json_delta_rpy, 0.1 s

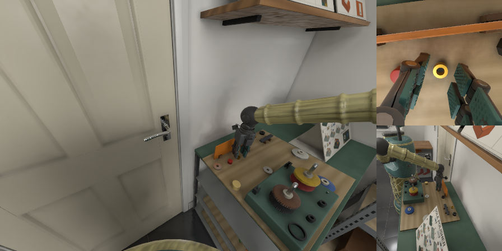R 688 75 56, 1 0 -100, 64 -77 0, 38. Camera 125 47 562, 70 45 -56, 54 -84 0

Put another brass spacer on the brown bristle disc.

{"arm": {"position": {"x": 0.2, "y": -0.5, "z": -5.4}, "rotation": {"roll": 0.2, "pitch": 0.1, "yaw": 0.2}}}
